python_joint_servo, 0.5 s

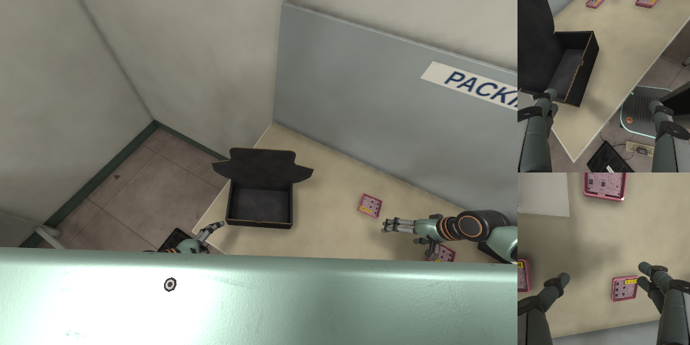R joints -42 69 102 72 -44 -63, 287 -461 901, 12 18 -98, 34 92 21, 97, tips 0 -58 145, 12 57 147, -12 56 147. L joints -51 8 128 45 -60 -5, 215 120 937, 30 -58 -76, -95 -17 -25, 126, tips 0 75 145, 12 -74 147, -12 -74 146. Torso joints 886. Base. Head 2 62. Camera 114 0 1629, 47 2 -88, 3 -100 0
right.servo_j([-0.738, 1.211, 1.787, 1.252, -0.769, -1.096])
right.gripper.move(0.097)
right.move_thumb(0.000, -0.058, 0.145)
right.move_index(0.012, 0.057, 0.147)
right.move_middle(-0.012, 0.056, 0.147)
left.servo_j([-0.883, 0.136, 2.241, 0.785, -1.043, -0.089])
left.gripper.move(0.126)
left.move_thumb(0.000, 0.075, 0.145)
left.move_index(0.012, -0.074, 0.147)
left.move_middle(-0.012, -0.074, 0.146)
torso.move(0.886)
base.move(0.000, 0.000, 0.000)
head.move(0.032, 1.084)

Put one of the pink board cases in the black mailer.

right.servo_j([-0.666, 1.259, 1.448, 1.469, -0.932, -1.294])
right.move_index(0.012, 0.057, 0.146)
right.move_middle(-0.012, 0.057, 0.147)
left.servo_j([-0.882, 0.135, 2.241, 0.784, -1.044, -0.089])
left.move_thumb(0.000, 0.075, 0.146)
left.move_index(0.012, -0.074, 0.146)
